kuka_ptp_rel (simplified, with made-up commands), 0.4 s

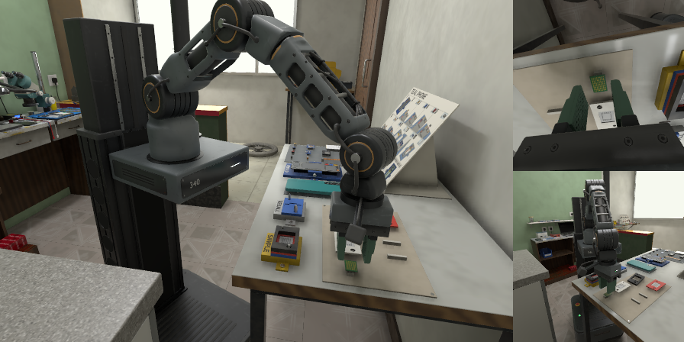R joints 8 53 78 0 49 59, 605 -73 50, 0 0 -100, -92 -40 0, 34. Torso joints 527. Base. Camera 718 -558 386, -52 77 -37, 83 56 1

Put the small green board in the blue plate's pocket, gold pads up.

PTP_REL {A1 0.03, A2 1.43, A3 -0.06, A4 0.00, A5 -1.37, A6 -0.03}
